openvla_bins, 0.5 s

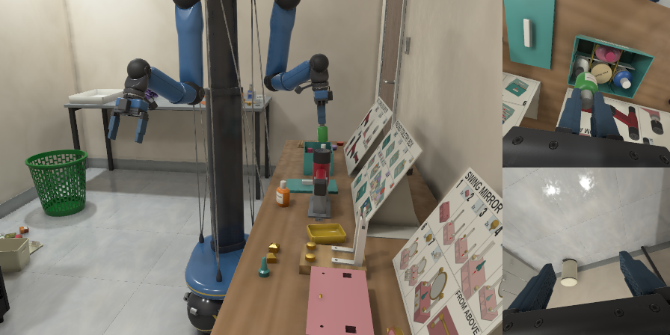R -402 -96 1343, -17 98 -9, 92 13 -37, 94. L 284 -190 1692, 10 95 30, 7 -31 95, 19. Base. Camera 1336, -1 -95 -31

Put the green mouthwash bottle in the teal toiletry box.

128 128 128 128 128 128 255 98 147 127 133 132 143 1 128 128 128
